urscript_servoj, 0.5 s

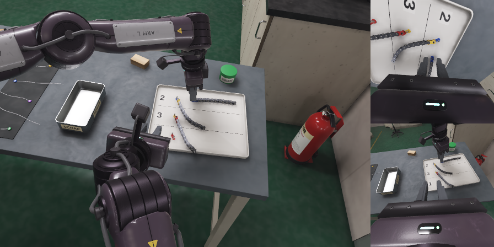R joints 72 27 -76 116 -44 -38 -80, 482 134 184, 53 65 -55, 78 -62 1, 22. L joints 90 11 -135 19 -64 43 89, 697 308 40, 9 -4 -99, 36 93 0, 22. Torso joints 688. Camera 351 -202 688, 33 51 -80, 89 -45 8
servoj([1.2534, 0.4714, -1.3350, 2.0226, -0.7668, -0.6583, -1.4015]) # right
rq_move(204) # right
servoj([1.5766, 0.1903, -2.3603, 0.3278, -1.1201, 0.7441, 1.5572]) # left
rq_move(204) # left
set_torso([0.688])

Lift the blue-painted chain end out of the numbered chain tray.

servoj([1.5282, 0.1883, -2.3407, 0.3058, -1.0829, 0.7233, 1.5719]) # left
